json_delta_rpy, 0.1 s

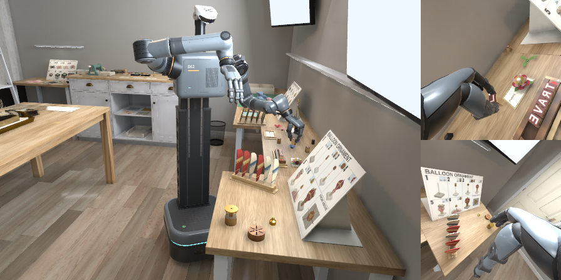R 504 39 386, 0 0 -100, 100 0 0, 96, tips 17 -13 122, 29 106 123, 6 107 125, -18 107 121. L 360 462 109, 1 4 -100, -75 -66 -3, 6, tips 17 -29 123, 25 -59 125, 6 -45 63, -14 -43 56. Base. Camera 1665 -406 632, -90 27 -34, 28 96 2

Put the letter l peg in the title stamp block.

{"left": {"position": {"x": -1.7, "y": -4.2, "z": 0.1}, "rotation": {"roll": 0.0, "pitch": -0.3, "yaw": 4.1}, "grip": 0.00}}
